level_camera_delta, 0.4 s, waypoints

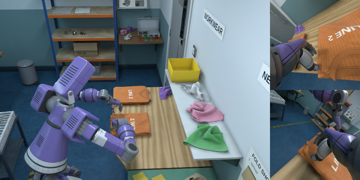R -145 1294 1363, -6 99 15, -37 -16 91, 45, tips 15 17 124, 21 77 126, 4 77 125, -13 77 121. L -146 1294 1591, 0 100 0, -89 0 -46, 45, tips 15 -17 125, 21 -77 126, 4 -77 126, -12 -77 121. Base. Camera 2141, 0 56 83, 100 -1 0

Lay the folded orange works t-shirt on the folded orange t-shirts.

R502544495500500500501t500500500i500500500m500500500r500500500 L502542495500500500501t500500500i500500500m500500500r500500500 B500500500
